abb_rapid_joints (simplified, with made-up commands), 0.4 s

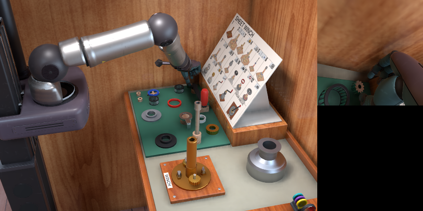R joints -6 81 41 74 24 -9 -90, 599 396 48, 23 9 -97, 44 88 19, 20, tips 15 23 124, 15 71 126, 6 44 74, -10 41 66, -22 39 60. Torso joints 801. Base. Camera 206 -1041 954, 14 81 -57, 98 -19 -3
MoveAbsJ [-5.9,81.5,41.0,74.2,23.9,-8.8,-90.3], v10, fine, tool0;
g_MoveTo 19.9;
Set_thumb [15.2,22.5,124.3];
Set_index [15.2,71.3,125.8];
Set_middle [6.2,43.6,73.8];
Set_ring [-10.0,40.7,65.5];
Set_little [-21.6,38.6,59.8];
Set_torso [801.1];
Set_base [0.0,0.0,0.0];

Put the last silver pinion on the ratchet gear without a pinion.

MoveAbsJ [-7.4,83.9,40.6,73.1,24.4,-12.2,-88.7], v60, fine, tool0;
g_MoveTo 19.5;
Set_thumb [15.4,22.2,124.3];
Set_index [15.1,71.0,125.8];
Set_middle [6.1,43.7,74.0];
Set_ring [-10.0,40.8,65.5];
Set_little [-21.1,39.1,59.4];
Set_base [-0.2,-0.1,0.0];
